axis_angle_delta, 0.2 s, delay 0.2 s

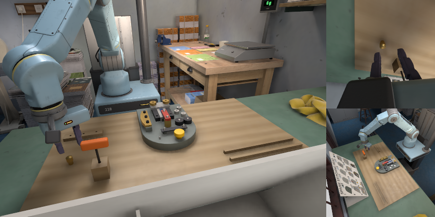R 608 -126 72, 0 0 -100, -50 87 0, 35. Camera 1021 46 349, -88 19 -44, 23 97 -4

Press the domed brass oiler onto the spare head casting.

position: -0.1 -0.5 -0.4; rotation: -0.87 -0.49 0.07 0.2
